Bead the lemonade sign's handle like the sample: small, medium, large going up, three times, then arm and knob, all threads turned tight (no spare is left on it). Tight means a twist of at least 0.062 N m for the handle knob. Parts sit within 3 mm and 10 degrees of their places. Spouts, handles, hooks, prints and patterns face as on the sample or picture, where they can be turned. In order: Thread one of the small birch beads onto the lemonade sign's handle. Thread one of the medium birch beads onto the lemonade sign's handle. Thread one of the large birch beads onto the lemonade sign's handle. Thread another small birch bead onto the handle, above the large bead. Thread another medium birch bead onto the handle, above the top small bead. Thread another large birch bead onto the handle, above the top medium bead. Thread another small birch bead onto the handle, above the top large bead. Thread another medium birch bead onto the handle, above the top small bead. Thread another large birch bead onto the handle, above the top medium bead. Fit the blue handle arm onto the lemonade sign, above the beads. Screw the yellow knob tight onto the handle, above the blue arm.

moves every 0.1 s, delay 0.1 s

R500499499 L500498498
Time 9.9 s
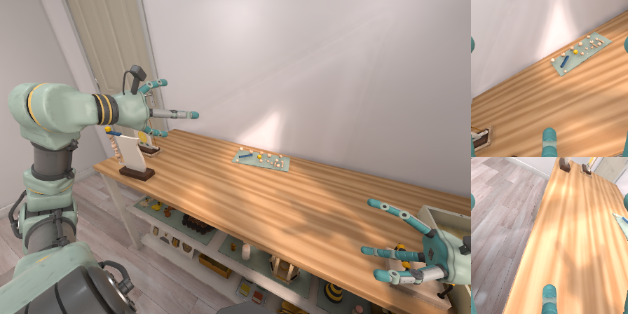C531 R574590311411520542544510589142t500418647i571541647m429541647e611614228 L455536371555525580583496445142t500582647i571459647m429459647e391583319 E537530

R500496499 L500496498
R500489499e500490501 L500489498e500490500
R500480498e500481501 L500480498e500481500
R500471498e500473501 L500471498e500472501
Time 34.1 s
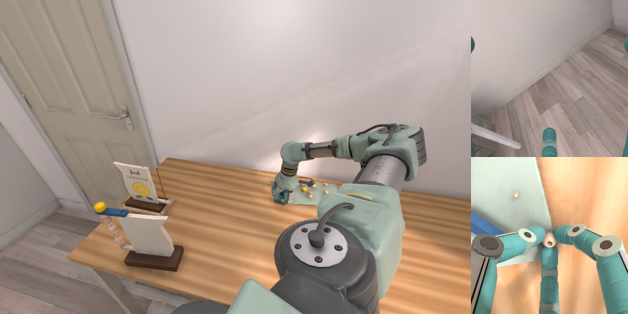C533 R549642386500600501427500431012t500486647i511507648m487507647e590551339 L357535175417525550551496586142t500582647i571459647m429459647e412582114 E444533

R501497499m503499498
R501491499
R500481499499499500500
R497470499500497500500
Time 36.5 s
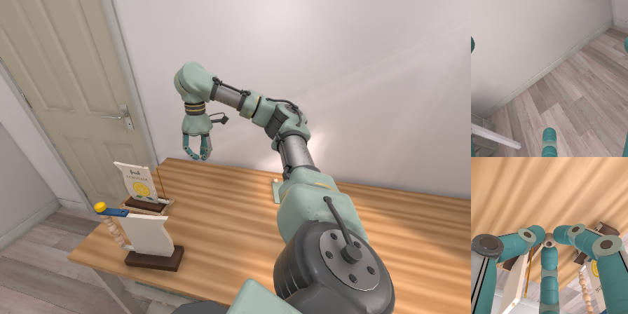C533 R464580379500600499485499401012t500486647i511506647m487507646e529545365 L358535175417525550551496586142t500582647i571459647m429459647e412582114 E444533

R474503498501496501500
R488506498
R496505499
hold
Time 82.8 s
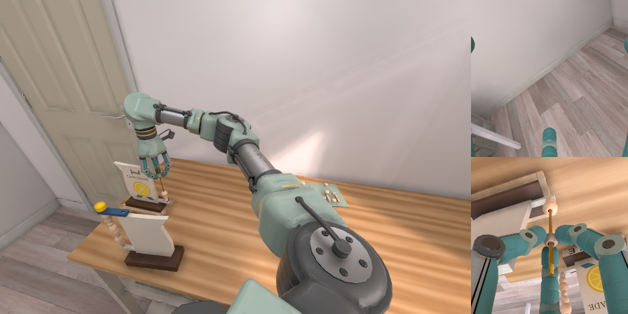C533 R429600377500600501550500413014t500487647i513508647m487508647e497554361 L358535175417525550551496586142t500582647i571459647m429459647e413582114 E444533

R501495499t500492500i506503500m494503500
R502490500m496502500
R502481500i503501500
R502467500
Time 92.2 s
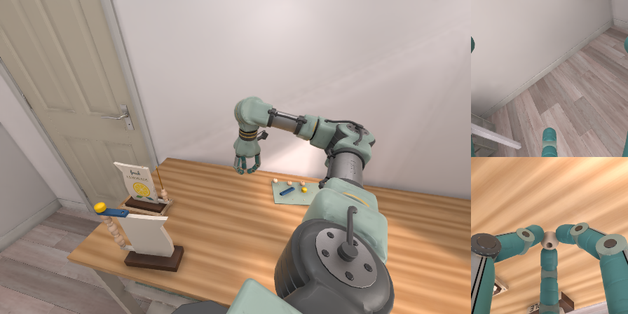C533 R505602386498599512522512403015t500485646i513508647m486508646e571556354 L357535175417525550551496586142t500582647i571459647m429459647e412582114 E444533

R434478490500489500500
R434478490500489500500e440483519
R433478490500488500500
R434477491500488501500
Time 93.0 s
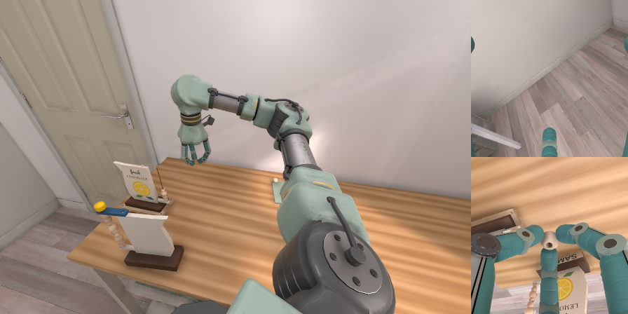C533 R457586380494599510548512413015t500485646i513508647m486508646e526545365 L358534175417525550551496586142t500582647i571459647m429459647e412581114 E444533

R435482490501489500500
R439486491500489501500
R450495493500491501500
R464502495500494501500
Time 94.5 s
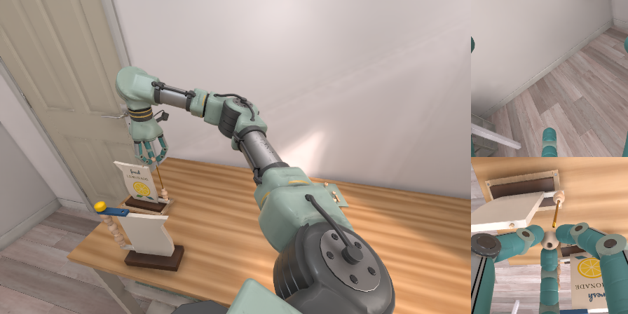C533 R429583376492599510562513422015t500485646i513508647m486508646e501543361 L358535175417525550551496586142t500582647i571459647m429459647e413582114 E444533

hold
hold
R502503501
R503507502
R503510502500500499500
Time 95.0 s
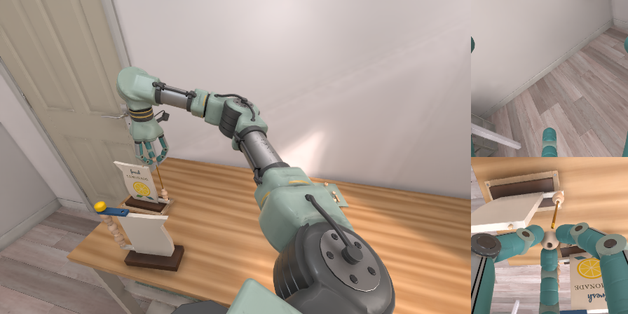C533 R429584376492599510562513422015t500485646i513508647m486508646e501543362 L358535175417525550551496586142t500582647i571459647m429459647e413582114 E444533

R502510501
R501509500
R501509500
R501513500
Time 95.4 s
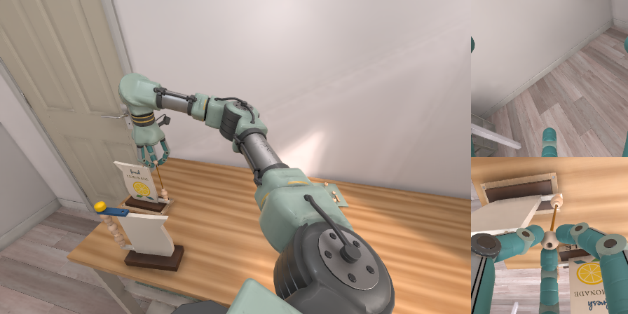C533 R429587377493599510562512422015t500485646i513508647m486508646e502545362 L358535175417525550551496586142t500582647i571459647m429459647e413582114 E444533

R502518500
R502523500
R502525500
R501524500
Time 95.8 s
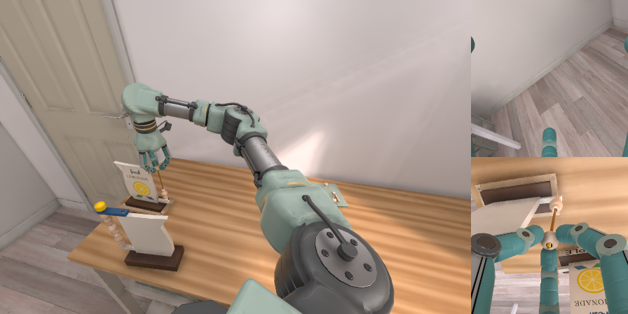C533 R429595377493599510562512422015t500485646i513508647m486508646e502550363 L358535175417525550551496586142t500582647i571459647m429459647e413582114 E444533

R501520500
R501513500
hold
hold
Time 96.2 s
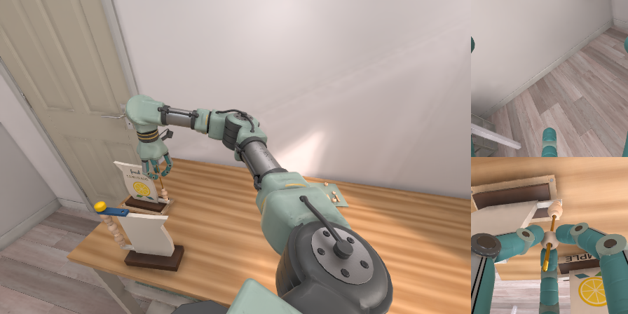C533 R429600377493599510562512422015t500485646i513508647m486508646e503553363 L358535175417525550551496586142t500582647i571459647m429459647e413582114 E444533

hold
Rt500502499i497498498
R501497500t500501500i499499500m501499500
Rt500499500i501500500m499500500
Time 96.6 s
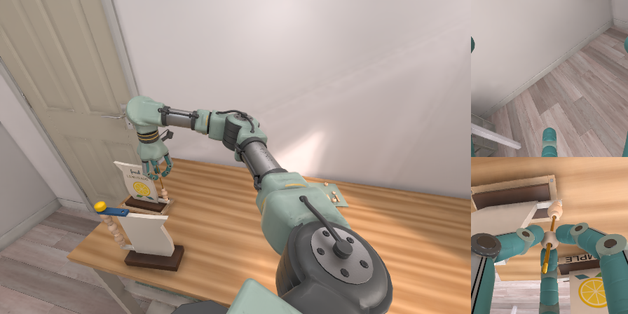C533 R429601377493599510562512422016t500485646i514508647m486508647e503553363 L358535175417525550551496586142t500582647i571459647m429459647e413582114 E444533

R501496500t500498500i502501500m498501500
R502496499t500496500i503502500m497502500
R502495499t500495500i504502500m496502500
R502489499t500493500i506503500m495503500
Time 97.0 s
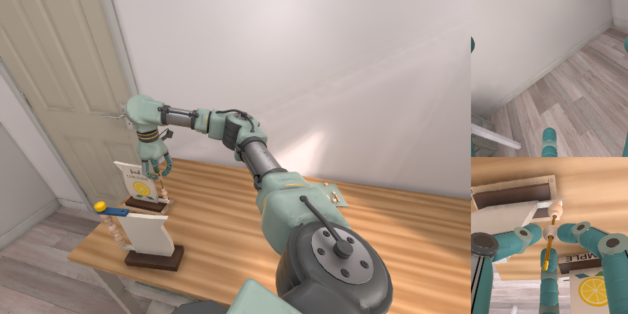C533 R429600377493599510562512422022t500481647i516510647m483509647e503553363 L358535175417525550551496586142t500582647i571459647m429459647e413582114 E444533

R501480500
R501465500
R505455501m499501500
R522459505501503501500
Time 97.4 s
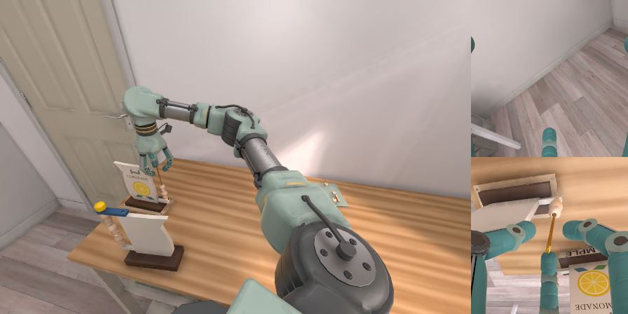C533 R429591377493599510562512422032t500476647i521512647m479511647e502548362 L358535175417525550551496586142t500582647i571459647m429459647e413582114 E444533

R542472510502506501500
R559492514502509501500
R567507516502510501500
R570517516502510501500
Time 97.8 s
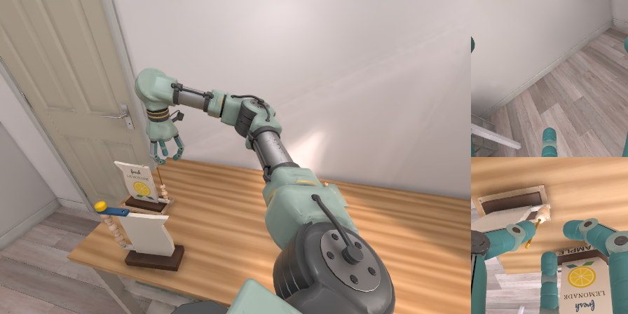C533 R445585381492599513555515418032t500476647i521512647m479512647e517545365 L358535175417525550551496586142t500582647i571459647m429459647e413582114 E444533

R569521516503510500500
R568523516503511500500
R568523516503511500500
R568523515503511501500
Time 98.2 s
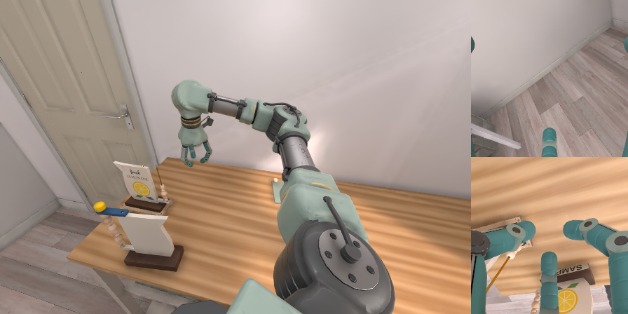C533 R465592386493598516546518413032t500476647i521512647m479512647e534549365 L358534175417525550551496586142t500582647i571459647m429459647e412582114 E444533

R569523515503511501500
R568523515503511501500
R568523516503511500500
R568523516503511500500
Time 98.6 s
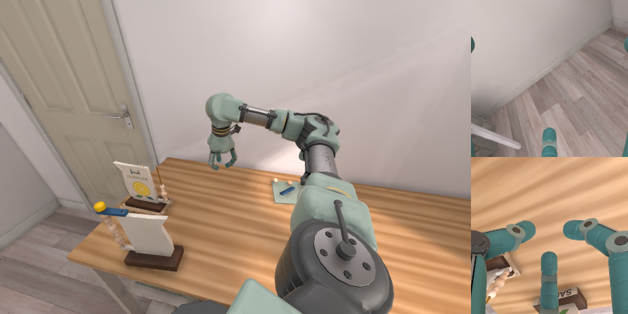C533 R487600391494598521534521408032t500476647i521512647m479512647e555555361 L357534175417525550551496586142t500582647i571459647m429459647e412582114 E444533

R568523516503510501500
R568523515503510501500
R568523515503511501500
R568522515503511501500
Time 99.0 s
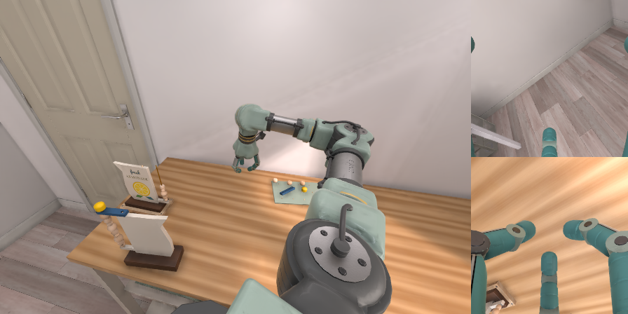C533 R509608397496597524523525406032t500476647i521512647m479512647e573557353 L357534175417525550551496586142t500582647i571459647m429459647e412582114 E444533

R568523516503511501500e537504471 Le500501500
R568523516503511501500
R567523516503511500500
R568523515503511500500
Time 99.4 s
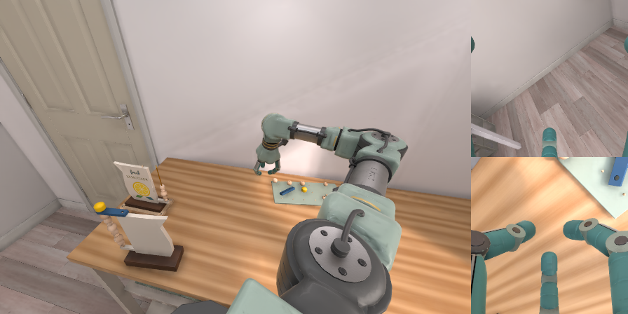C533 R532616403498596528510528404032t500476647i521512647m479512647e586558343 L357535175417525550551496586142t500582647i571459647m429459647e412582114 E444533

R567523515503511500500e522506476
R565525515503510501500e519509478
R560527514503510501500
R544529511503508501500
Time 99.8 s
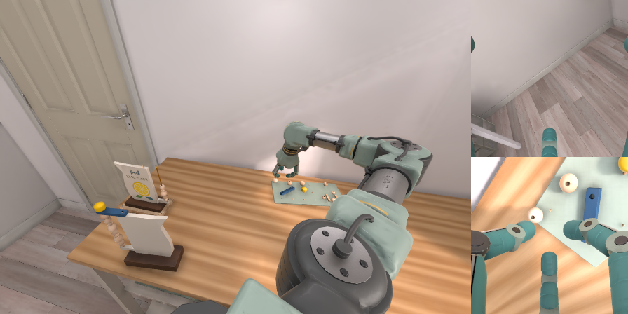C533 R556626409502595531497531405032t500476647i521512647m479512647e595561334 L357535175417525550551496586142t500582647i571459647m429459647e412582114 E444533

R526529507502506500500
R511523504
R503514502
R501506501
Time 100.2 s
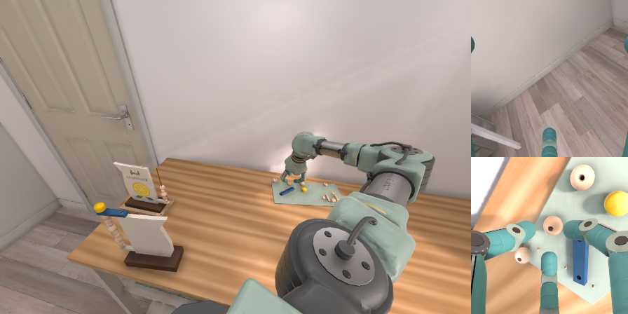C533 R562635411503595532492532406032t500476647i521512647m479512647e595562334 L357535175417525550551496586142t500582647i571459647m429459647e412582114 E444533

hold
hold
hold
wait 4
R499498498
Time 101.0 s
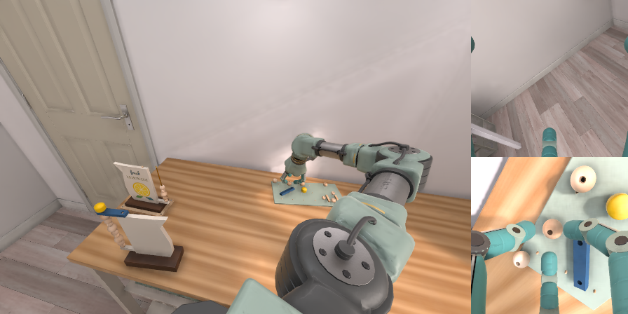C533 R562636412503595532492532406032t500476647i521512647m479512647e595562334 L357535175417525550551496586142t500582647i571459647m429459647e412582114 E444533

hold
hold
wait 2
R501504500
R502509501
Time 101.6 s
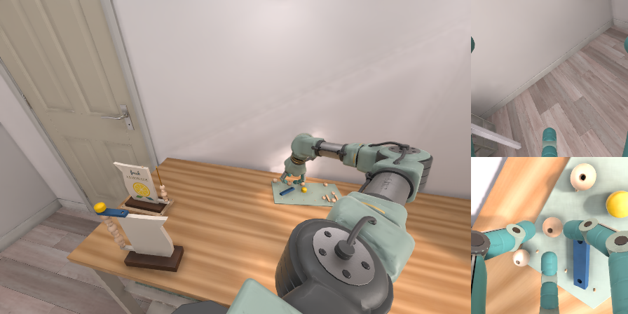C533 R562636411503595532492532406032t500476647i521512647m479512647e595562334 L357535175417525550551496586142t500582647i571459647m429459647e412582114 E444533

R502514502
R502514503
R501512503e496506504
R501508503e497505503
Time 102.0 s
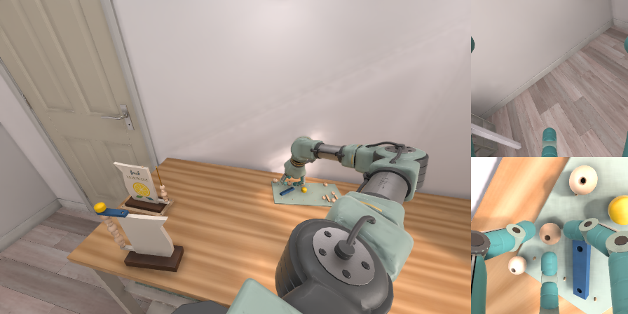C533 R563640412503595532492532406032t500476647i521512647m479512647e593563335 L357535175417525550551496586142t500582647i571459647m429459647e412582114 E444533

R500504501
hold
hold
hold
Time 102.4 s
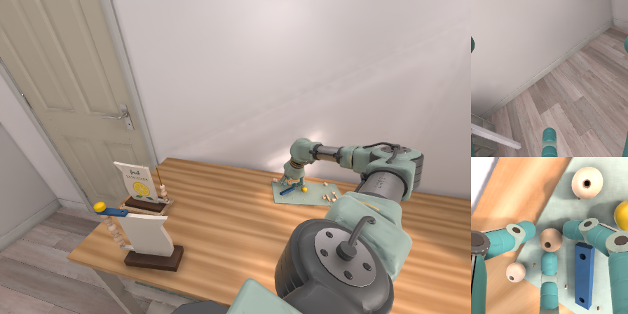C533 R563641413503595532492532406032t500476647i521511646m479511646e593563336 L357535175417525550551496586142t500582647i571459647m429459647e412582114 E444533

Rt500504500i496499500m503499500
Rt500505500i496498500m504498500
Rt500505500i496498500
Rt500505500i496498500m504498500
Rt500505500i496498500m504498500
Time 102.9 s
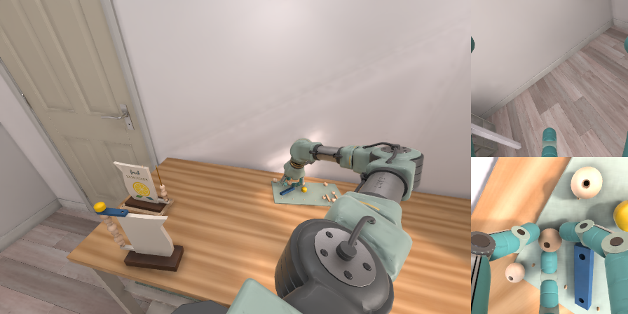C533 R563642413503595532492532406023t500481647i517509646m483509646e593563336 L357535175417525550551496586142t500582647i571459647m429459647e412582114 E444533

Rt500503500i496498500m504498500
Rt500503498i496498498m504499498
Ri495498497m505498497
R501498500t500504498
R500492500m504498498
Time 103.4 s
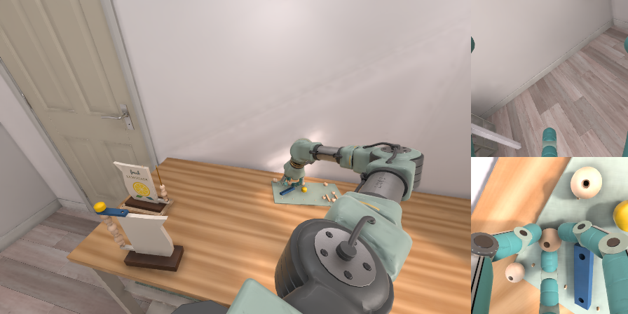C533 R563642413503595532492532406020t500482647i516509647m484509646e593563336 L357535175417525550551496586142t500582647i571459647m429459647e412582114 E444533

R499484499
R496474498501499501500
R490466496501497500500
R473463492500494500500
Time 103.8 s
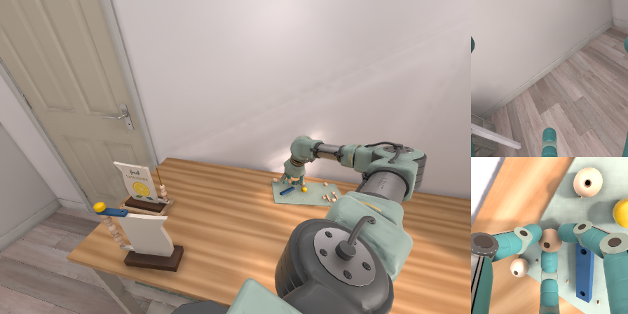C533 R562636413503594533492533406020t500483647i516509646m484509646e594562334 L357535175417525550551496586142t500582647i571459647m429459647e412582114 E444533

R457464487500492500500
R443467484500491500500e491497510
R438470482500491500500
R436471482500491500500
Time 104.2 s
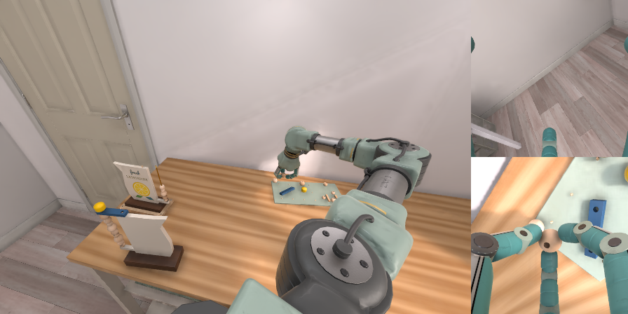C533 R548625409500594533501533406020t500483647i516509646m484509646e592561337 L357535175417525550551496586142t500582647i571459647m429459647e412582114 E444533

R437472482500490500500
R437473482500490500500
R437473482500490500500
R437472482500491500500
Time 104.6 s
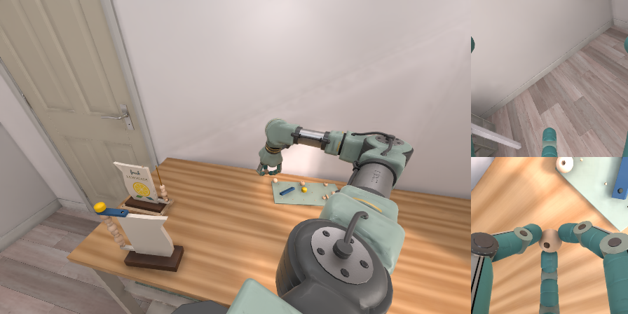C533 R529618404497594533510533406020t500483647i516509646m484509646e587559342 L357535175417525550551496586142t500582647i571459647m429459647e412582114 E444533

R437472481500491500500
R437472481500490500500
R436473481500490500500
R436473482500490500500
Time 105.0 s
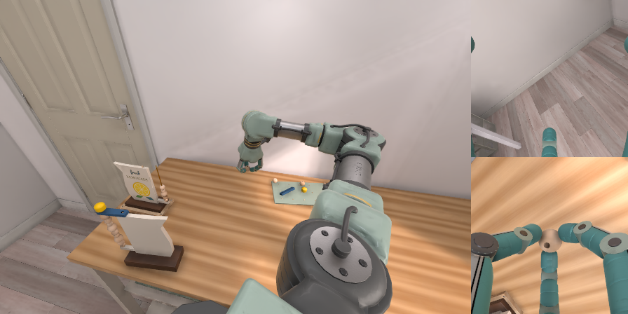C533 R508609398494594533520533408020t500483647i516509646m484509646e576558351 L357535175417525550551496586142t500582647i571459647m429459647e412582114 E444533

R437472482500491500500
R437472482500491501500
R437472482500491501500e445488520
R437472482500490500500e443486518
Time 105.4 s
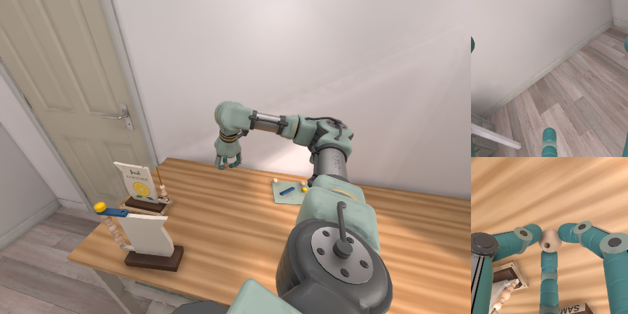C533 R487600392490594532530533410020t500483647i516509646m484509646e560556359 L357535175417525550551496586142t500582647i571459647m429459647e412582114 E444533

R437472482500490500500e442481514
R437472482500490500500e440481511
R437473482500491500500e439483508
R437472482500491500500e438482504
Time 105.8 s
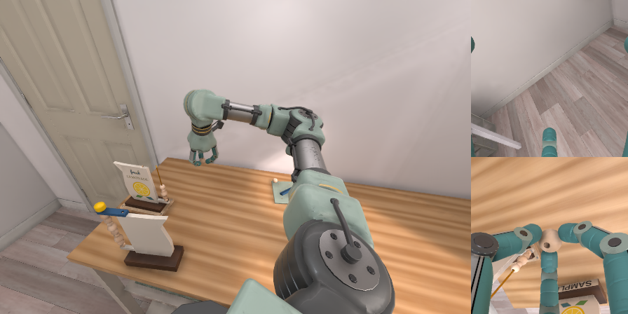C533 R465591386487594530540533414020t500483647i516509646m484509646e542550364 L357534175417525550551496586142t500582647i571459647m429459647e412581114 E444533

R437474481500491501500
R438478482500490501500
R441482483500491501500
R451491486500493500500
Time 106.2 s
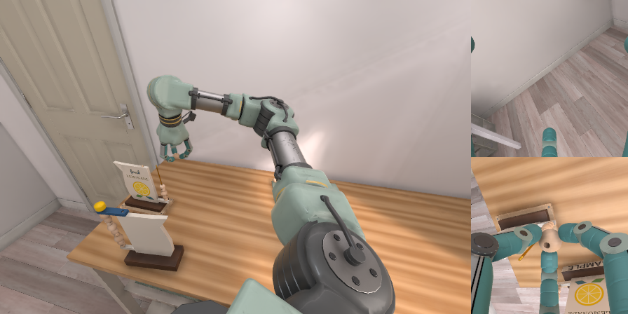C533 R444582380484595528549533419020t500483647i516509646m484509646e522544365 L358534175417525550551496586142t500582647i571459647m429459647e412581114 E444533

R464500489500495500500
R480506494
R491506497
R499504499
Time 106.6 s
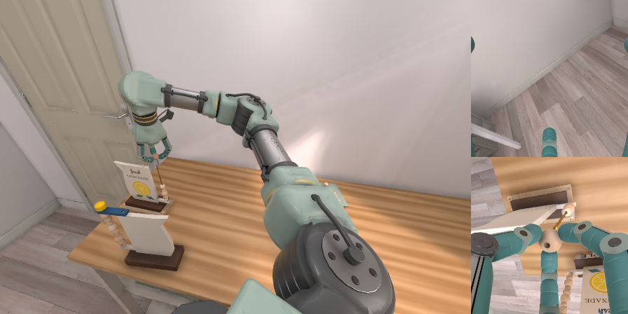C533 R430581376482595527554532422020t500483647i516509646m484509646e509543363 L358534175417525550551496586142t500582647i571459647m429459647e413581114 E444533

hold
hold
hold
hold
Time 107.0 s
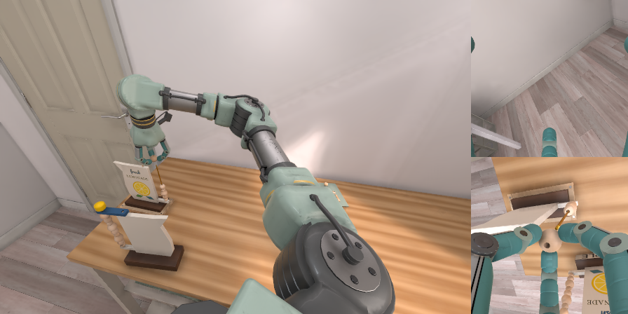C533 R429583376482595527554533423020t500483647i516509646m484509646e508543363 L358534175417525550551496586142t500582647i571459647m429459647e413581114 E444533

hold
R502499501
R503499501
hold
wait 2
